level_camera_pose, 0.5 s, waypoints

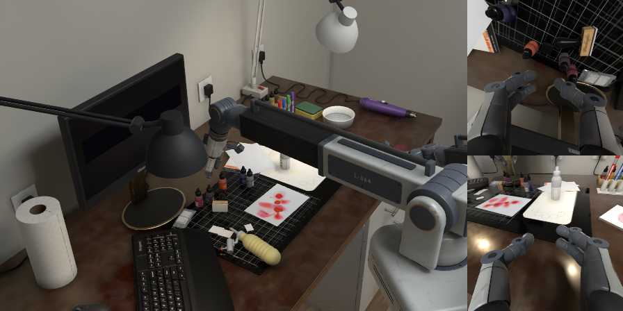R 352 1060 1508, -90 38 24, 26 0 97, 35, tips 0 -27 145, 12 26 147, -12 25 146. L -111 1000 1466, -21 95 21, -26 15 -95, 28, tips 0 23 146, 12 -22 147, -12 -22 147. Camera 1113, -2 54 84, 100 4 0
R588765627410538524526500597035t500500500i500500500m500500500 L472750617479595521474515405028t500500500i500500500m500500500

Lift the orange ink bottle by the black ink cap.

L480750625481595524442508419028
